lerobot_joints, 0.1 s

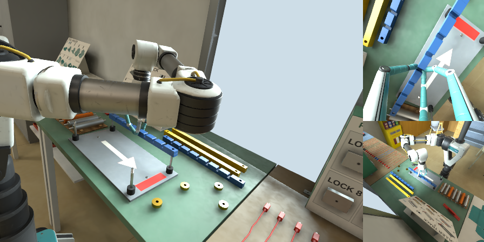R joints 96 41 -82 113 -85 99 64, 429 -89 84, -2 -1 -100, -99 -16 3, 9, tips 0 -24 198, 3 3 199, -3 3 199. Torso joints 280. Base. Camera 78 -716 453, 62 68 -38, 77 -62 16
{"j1.pos": 96.5, "j2.pos": 40.5, "j3.pos": -82.1, "j4.pos": 113.2, "j5.pos": -85.1, "j6.pos": 98.8, "j7.pos": 63.8, "grip.pos": 5, "thumb_x.pos": 0.0, "thumb_y.pos": -23.7, "thumb_z.pos": 197.9, "index_x.pos": 3.3, "index_y.pos": 2.9, "index_z.pos": 198.7, "middle_x.pos": -3.4, "middle_y.pos": 2.9, "middle_z.pos": 198.9, "t1.pos": 280.1, "forward.pos": 0.0, "left.pos": 0.0, "turn_left.pos": 0.0}

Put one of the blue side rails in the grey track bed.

{"j1.pos": 96.4, "j2.pos": 40.5, "j3.pos": -82.2, "j4.pos": 113.6, "j5.pos": -85.3, "j6.pos": 98.7, "j7.pos": 64.1, "grip.pos": 25, "thumb_x.pos": 0.0, "thumb_y.pos": 7.3, "thumb_z.pos": 186.8, "index_x.pos": -33.9, "index_y.pos": -19.1, "index_z.pos": 174.2, "middle_x.pos": 34.4, "middle_y.pos": -20.1, "middle_z.pos": 174.2, "t1.pos": 280.2, "forward.pos": 0.0, "left.pos": 0.0, "turn_left.pos": 0.0}
